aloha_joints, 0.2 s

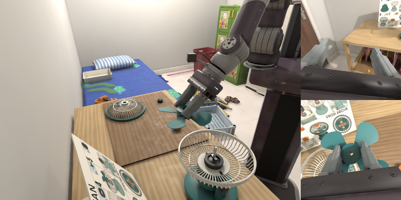R joints 12 -3 63 76 103 -22 99, 522 -372 265, 49 -47 -73, -69 -72 0, 43. L joints 64 47 63 114 -77 -97 119, 318 222 181, 97 -21 -7, -22 -93 -30, 94. Torso joints 770. Base. Camera 983 -205 564, -75 -46 -48, -50 87 -5
[1.114, 0.817, 1.101, 1.996, -1.345, -1.689, 2.081, 1.00, 0.217, -0.048, 1.105, 1.320, 1.804, -0.375, 1.736, 0.46, 0.770, 0.000, 0.000, 0.000]

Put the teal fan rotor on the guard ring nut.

[1.115, 0.818, 1.100, 1.995, -1.347, -1.688, 2.082, 1.00, 0.074, -0.057, 1.174, 1.290, 1.807, -0.463, 1.861, 0.35, 0.770, 0.000, 0.000, 0.000]
